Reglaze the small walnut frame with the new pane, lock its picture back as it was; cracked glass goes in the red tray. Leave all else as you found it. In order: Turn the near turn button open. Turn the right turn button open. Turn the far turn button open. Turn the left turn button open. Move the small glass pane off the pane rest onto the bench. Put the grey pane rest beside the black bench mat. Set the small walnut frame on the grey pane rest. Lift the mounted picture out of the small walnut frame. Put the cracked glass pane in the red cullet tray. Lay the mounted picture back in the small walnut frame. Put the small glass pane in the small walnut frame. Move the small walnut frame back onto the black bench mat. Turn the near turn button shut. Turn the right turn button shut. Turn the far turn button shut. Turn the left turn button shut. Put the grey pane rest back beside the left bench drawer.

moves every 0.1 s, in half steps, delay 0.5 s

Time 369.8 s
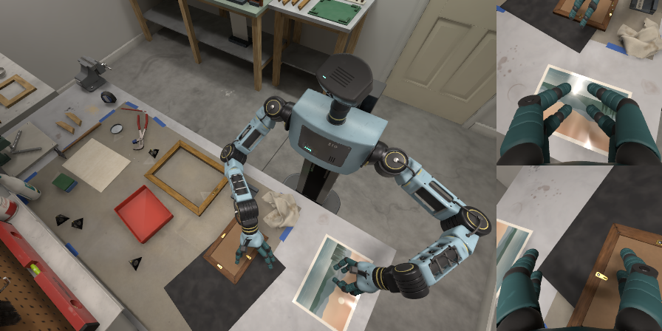C560 R495750290509577436404525516112t519434631i519566631m481566631r481434631e469732395 L562728272445582514524500597022t519519631i519481631m481481631r481519631e655699307

R485506485
R485500483e498488490
R489500483
R493500484
R497500484
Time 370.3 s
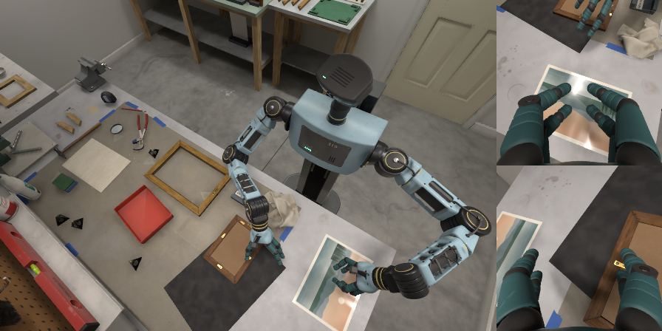C560 R499752291510577437405525516112t519434631i519566631m481566631r481434631e470734395 L562728272445582514524500597022t519519631i519481631m481481631r481519631e655699306

R501498484
R503498486
hold
R502496496m500499500
R502488500
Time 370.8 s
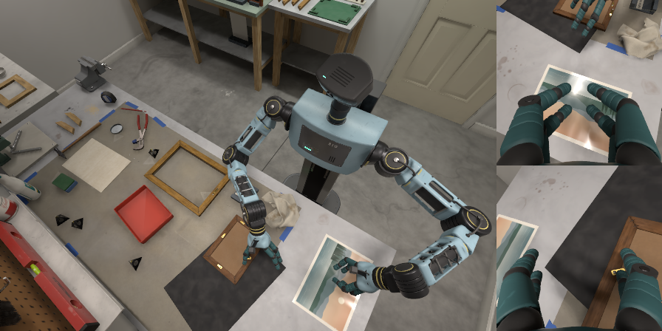C560 R497752287510577437405525516112t519434631i519566631m481566631r481434631e471732392 L562728272445582513524500597022t519519631i519481631m481481631r481519631e655699306

R500476502m500497501
R500464502m500497501
R494450508t500510500i500489500m500489500r500511500
R483434517t500512500i500488500m500488500r500512500
R462428534t500510500i500489500m500489500r500511500
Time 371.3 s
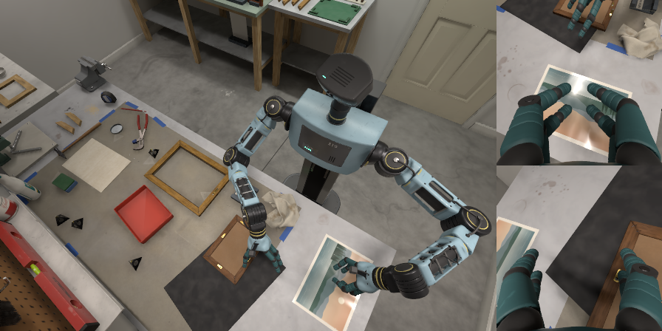C560 R497752285509577437405525516112t519434631i519566631m481568630r481434631e472731390 L562728272445582513524500597022t519519631i519481631m481481631r481519631e655699306

R442432551t500510500i500489500m500489500r500510500
R423442567t500510500i500489500m500489500r500511500e452482554
R411450576t500510500i500489500m500489500r500511500e447482566
R404454582t500510500i500489500m500489500r500510500
R406456582t500510500i500489500m500489500r500511500
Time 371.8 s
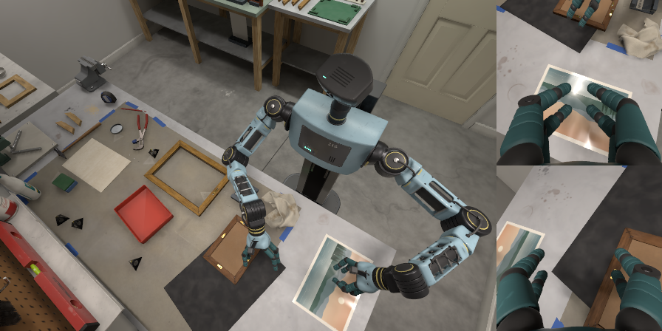C560 R495742287510577437405525516093t519446632i519555631m481555631r481445631e469728390 L562728272445582514524500597022t519519631i519481631m481481631r481519631e655699307

R417460574t500511500i500489500m500489500r500511500
R435470557t500501499i500497499m500497499r500503499
R454480540500500500500t500512497i500481496m500481496r500518496
R473488523t500503499i500496499m500496499r500504499
R485494513t500514497i500482496m500482496r500519496
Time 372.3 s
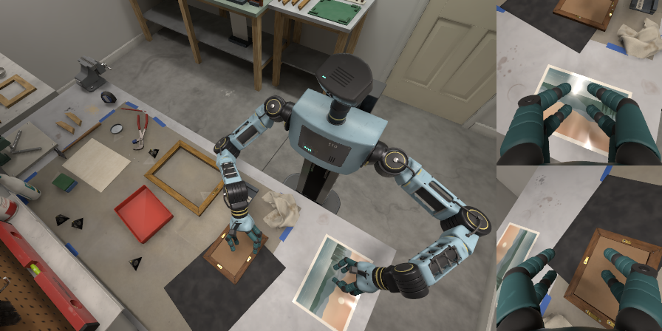C560 R479731301510576436405525516062t519461632i519539631m481539631r481460632e460725402 L562728272445582514524500597022t519519631i519481631m481481631r481519631e655699307

Rt500498501i500505501m500505501r500497501
Rm500506502
Ri500509502
hold
hold
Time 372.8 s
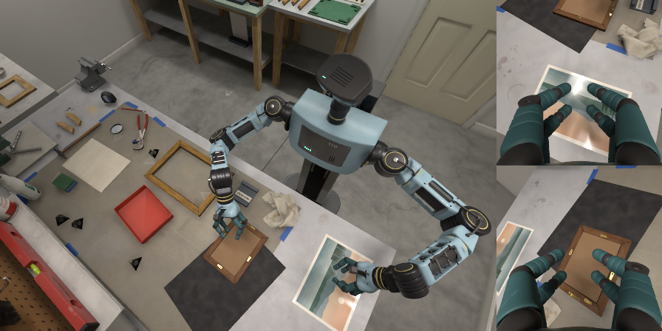C560 R470727308510576436405525516035t519473630i519525629m481524629r481474630e456723410 L562728272445582513524500597022t519519631i519481631m481481631r481519631e655699306

R498500508504494506500m500501500 L489500514494500500500
R493502514507486512500 L475502525488498497500
R485504523515474523500 L450504548476498495500
R479506531523462531500 L427506567466498495500
R472508539528452535500 L410506582458498492500
R470508541530444537500 L402508590454496492500
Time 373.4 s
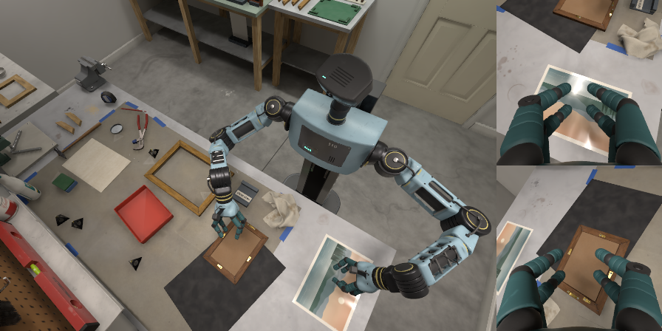C560 R469727309510577436405525516044t519470631i519530631m481530631r481470631e456723410 L562728272445582513524500597022t519519631i519481631m481481631r481519631e655699306

R470508543532440535500 L398508592452496492500
R470508543533438533500 L396508592450496494500e380524449
R470510543535438532500 L398508594450496494500e356518452
R470508543535438528500 L398506594450496494500
R472510543535436526500e493456486 L398506594450496492500
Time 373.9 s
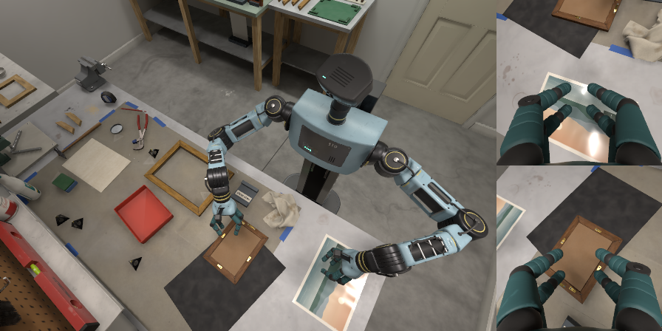C560 R466729314508585449400507496044t519470631i519530631m481531631r481470631e454718409 L550730282449586497523518596022t519519631i519481631m481481631r481519631e649701302

R472510543535434522500e490448492 L398506594450496492500
R472510543535434518500e488436497 L398508594450496490500
R472508541533438513500e492438494 L400510594450496490500e300484535
R477506533530450509500e494446494 L402510594452496490500e311458554
R483504525522462505500e498458494 L406510588454496490500e327432566
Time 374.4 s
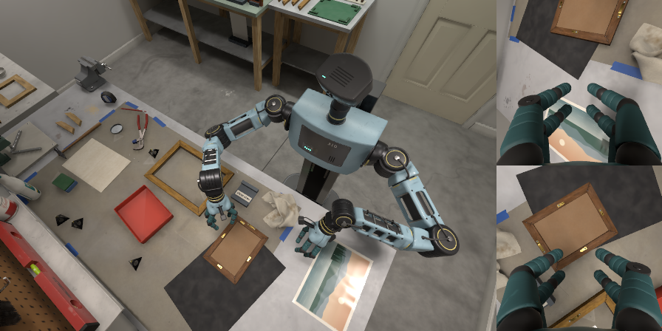C560 R459731322505596472411491455044t519470631i519531631m481531631r481470631e453711406 L530732299455583467523547586022t519519631i519481631m481481631r481519631e621705293

R491500516514478503500e498470498 L425508569462496490500e361424566
Re500488498 L448506548472498493500e405436558
L471504529484498495500e444452542
L487502513492500498500e471466525
Le490478510
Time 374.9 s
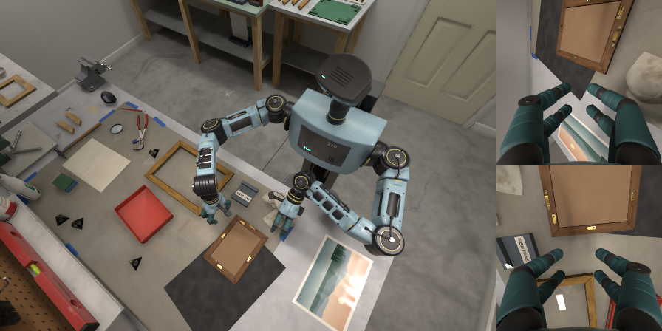C560 R454733330501600496439497421045t519470631i519531631m481531631r481470631e451700406 L509734317462570440525570567022t519519631i519481631m481481631r481519631e582700299

hold
hold
hold
hold
hold
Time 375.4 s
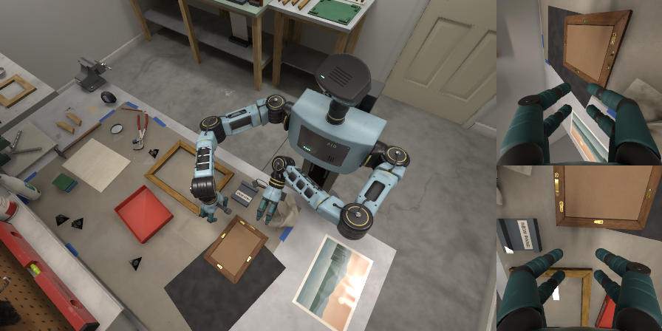C560 R453733332500600500444501417045t519470631i519531631m481531631r481470631e451698405 L500735325466561429527579555022t519519631i519481631m481481631r481519631e569690308

hold
R506498500 L504500500
L506500498
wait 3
L502498502
hold
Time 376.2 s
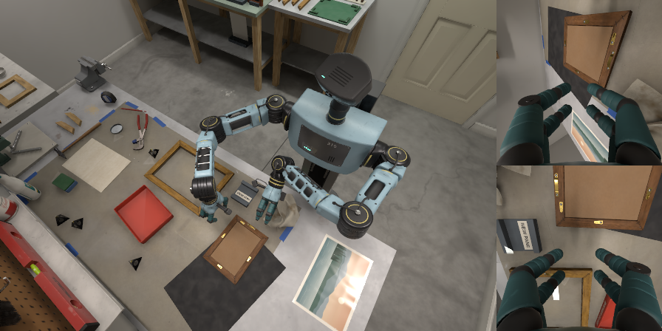C560 R453733332500600500444500417045t519470631i519531631m481531631r481470631e451698405 L500735325466561429527579555022t519519631i519481631m481481631r481519631e569690308

B498498500
B491492500
B482484500
B472476500
B464469500
B457463500
B452459499
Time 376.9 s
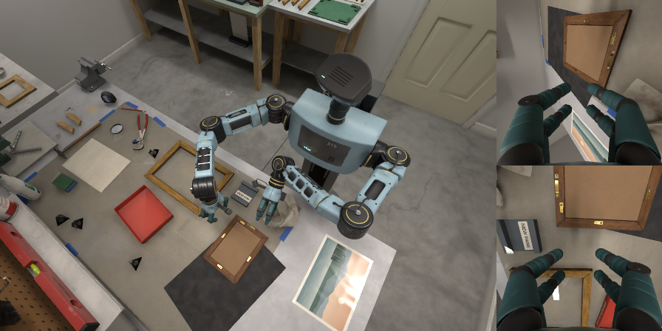C560 R453734332500600500444501417045t519470631i519531631m481531631r481470631e451698407 L500735325466562429527579555022t519519631i519481631m481481631r481519631e569690309

B450457499
R502500500 B450457500
B452459500
B455462500
B461467500
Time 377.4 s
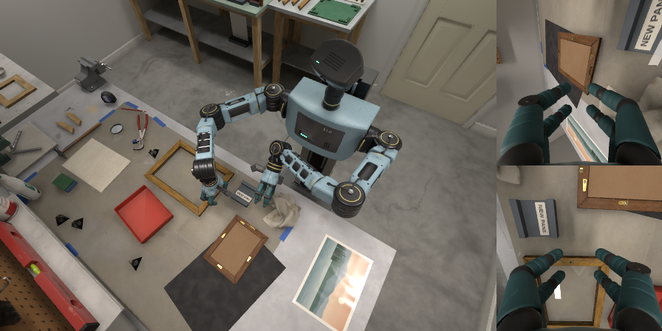C560 R451733356500600500444500417045t519470631i519531631m481531631r481470631e448698433 L498735349466561429527579555022t519519631i519481631m481481631r481519631e566690335

B468473500
B477480499
B487489500
hold
hold
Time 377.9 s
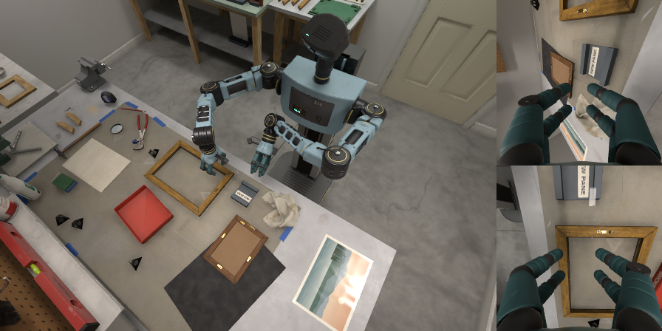C560 R447733389500600500444500417045t519470631i519531631m481531631r481470631e445698464 L494735382466561429527579555022t519519631i519481631m481481631r481519631e563690366

hold
L502498504
hold
hold
hold
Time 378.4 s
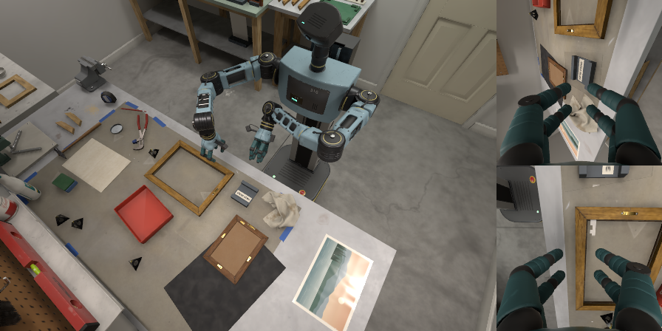C560 R446734399500600500444500417045t519470631i519531631m481531631r481470631e444698472 L493735392466561429527579555022t519519631i519481631m481481631r481519631e563690375

hold
hold
hold
hold
hold
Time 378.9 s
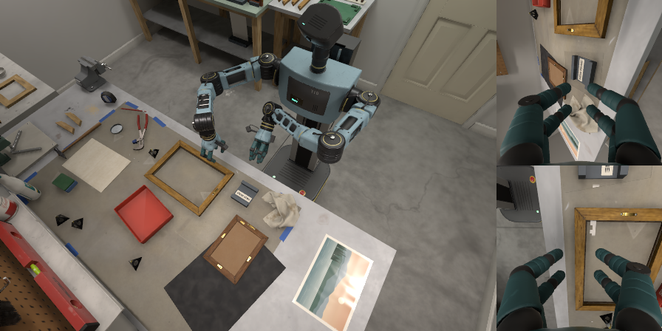C560 R446733399500600500444500417045t519470631i519531631m481531631r481470631e444698473 L493735392466561429527579555022t519519631i519481631m481481631r481519631e562690375

hold
hold
hold
hold
L500518498
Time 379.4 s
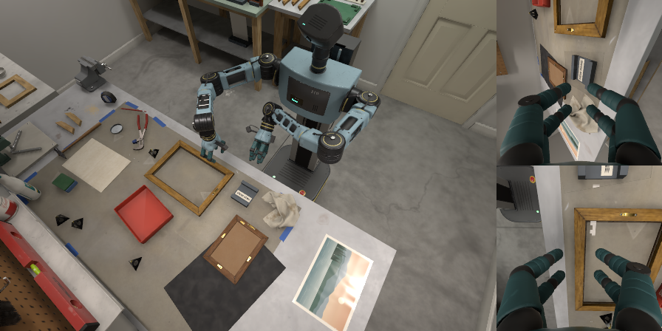C560 R446733399500600500444500417045t519470631i519531631m481531631r481470631e444698473 L493735392466561429527579555022t519519631i519481631m481481631r481519631e562690375

L498540492
L495576486
L493602480
L489608475e498548504
L489596473e500538502
L485568467
L486542463
L482518457
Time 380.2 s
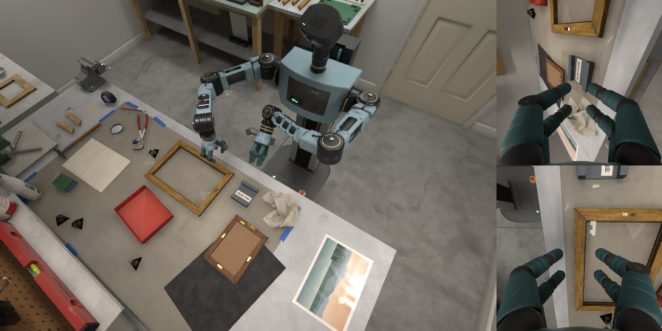C560 R446733399500600500444500417045t519470631i519531631m481531631r481470631e444698473 L492742391466561429527579555022t519519631i519481631m481481631r481519631e562695375

L482506457
L484500461
L487498469
hold
hold
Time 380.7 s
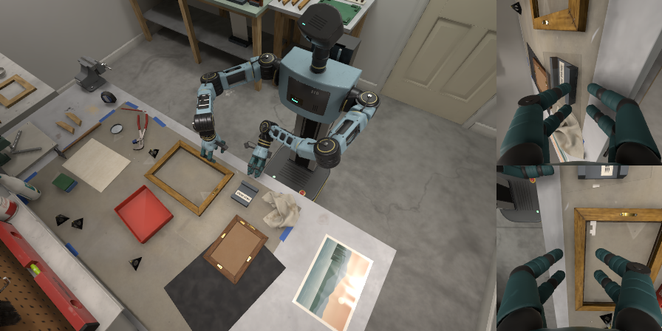C560 R446734399500600500444500417045t519470631i519531631m481531631r481470631e444698473 L489758384466561429527579555022t519519631i519481631m481481631r481519631e562700375

hold
Lt500495500i500505500m500505500r500495500
hold
Lt500495500i500506500m500505500r500495500
Lt500495500i500506500m500505500r500495500
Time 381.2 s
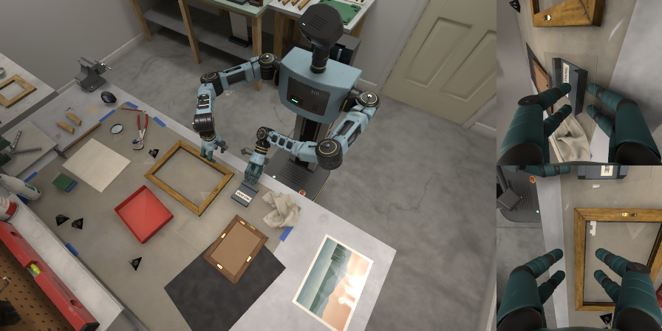C560 R446733399500600500444500417045t519470631i519531631m481531631r481470631e444698473 L486759378466561429527579555022t519519631i519481631m481481631r481519631e563700374

Lt500495500i500506500m500505500r500495500
Lt500495500i500506500m500505500r500495500
Li500506500m500505500r500494500
Lt500499499i500502499m500501499r500499499
Lt500488494i500518490m500517491r500483491
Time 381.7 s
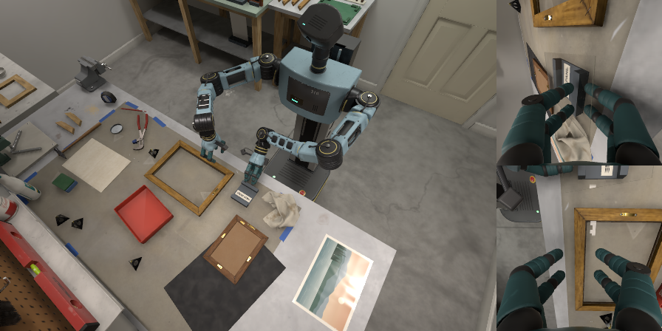C560 R446733399500600500444500417045t519470631i519531631m481531631r481470631e444698473 L486759378466561429527579555012t519514631i519486631m481486631r481514631e563700374

Lt500478487i500532478m500531479r500469479
Lt500472482i500540467m500539469r500461469
Lt500474483i500539468m500538470r500463471
Lt500475484m500537471r500464472
Li500538469
hold
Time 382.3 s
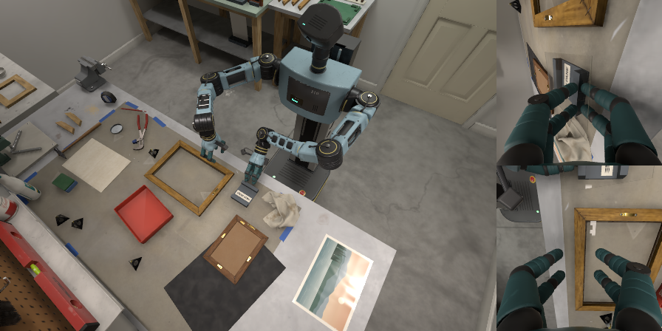C560 R446733399500600500444500417045t519470631i519531631m481531631r481470631e444698473 L486758378466561429527579555000t519508630i519492631m481492630r481508630e563700374

hold
L504506502
L504506502506502498500
hold
L504506502504502500500
L504504502502500500500
L504504504500500500500
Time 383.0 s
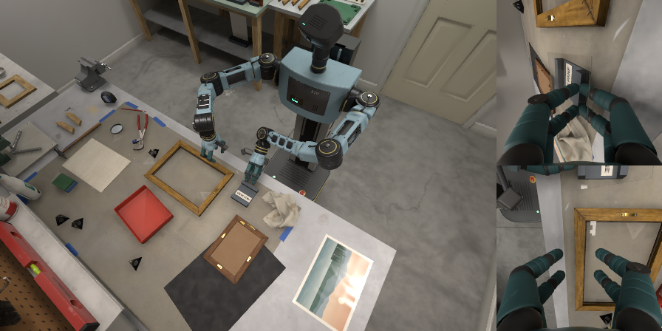C560 R446733399500600500444500417045t519470631i519531631m481531631r481470631e444698473 L486758377465560428526580554000t519507629i519493630m481493630r481506630e563700374

L504500504496500502500
L504494504488500507500e490494508
L504486504473500513500
L504476502461500520500
L504466504453500524500
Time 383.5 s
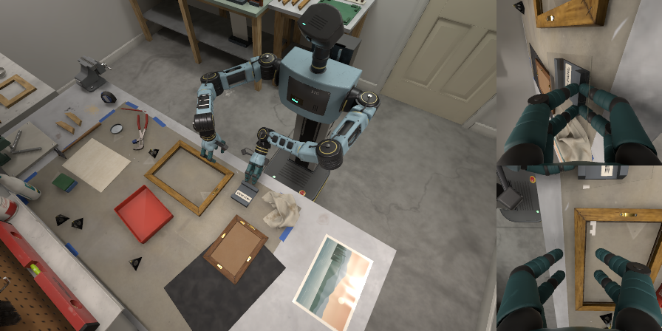C560 R446733399500600500444500417045t519470631i519531631m481531631r481470631e444698473 L486758378464559427526581553000t519507629i519493630m481493630r481506630e563700374

L504458504451500526500
L504442504459500520500
L504428502471500515500t500478486i500538469m500537470r500467474e492468506
L504412498e502454494
L508406492t500480488i500539467m500538469r500469476e513442489
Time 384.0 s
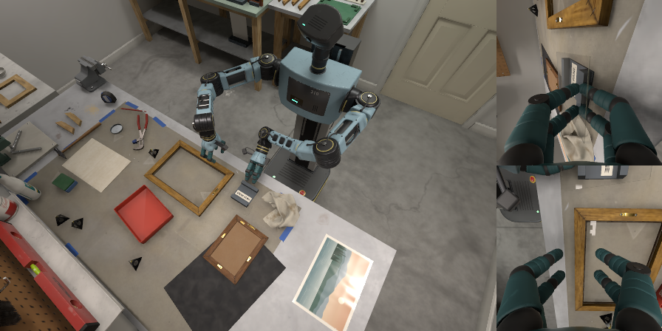C560 R446734399500600500444500417045t519470631i519531631m481531631r481470631e444699473 L486756378461543419519590539000t519506629i519494630m481493629r481505629e560700377

L521416477496502502500
L540432458498504502500t500481489i500540466m500539468r500470477
L561454433500506502500
L580472413500506502500e601454436
L590484402500506500500e619458435
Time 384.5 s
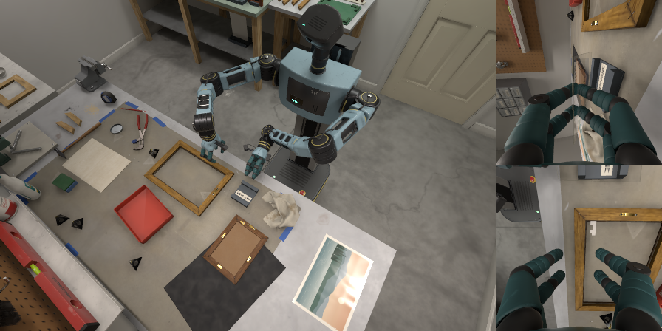C560 R446733399500600500444500417045t519470631i519531631m481531631r481470631e444698473 L486743378457520412509598518000t519503627i519493631m481492630r481503628e558694378

L597488398500508500500e624460447
L597490398500508500500e638466454
R504500500 L597492398500508500500i500540465m500539466r500470478e650482463
R514502493 L597492398500508500500e670512469
R529506481 L597492398500506500500e681540482
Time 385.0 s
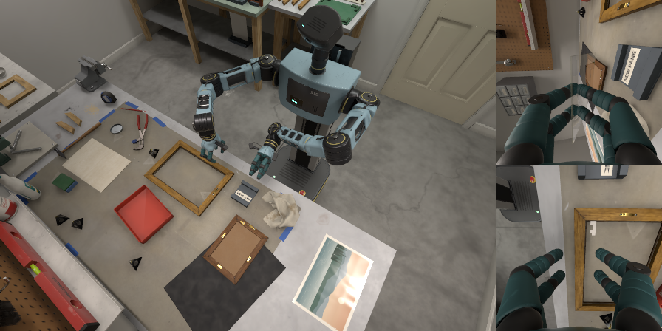C560 R446733399500600500444500417045t519470631i519531631m481531631r481470631e444699473 L496732367453519414509598517000t519503627i519493631m481492630r481503628e574684368

R554512464 L597492398498506502500t500482490e690558498
R576518449 L594490402498506502500e675554518
R593522438 L580490417496506502500
R601524432 L561492439
R605526429 L536496466498504500500m500540466r500471479
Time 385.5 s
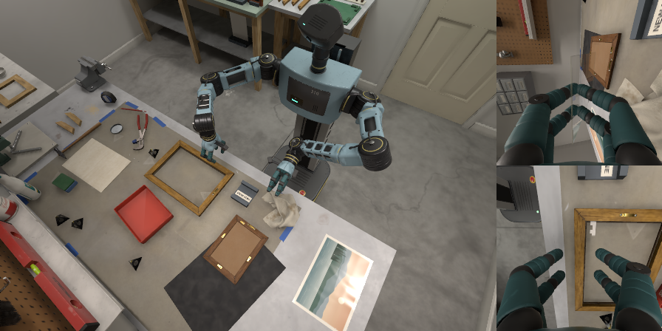C560 R447734398500600500444500417045t519470631i519531631m481531631r481470631e445698472 L514730346448520417510598517000t519503627i519493630m481492630r481503628e605682360

R603526428498502500500
R603526428 L506498496
R597522434
R580518447
R560512463 Lt500482491i500540464m500540465r500471480
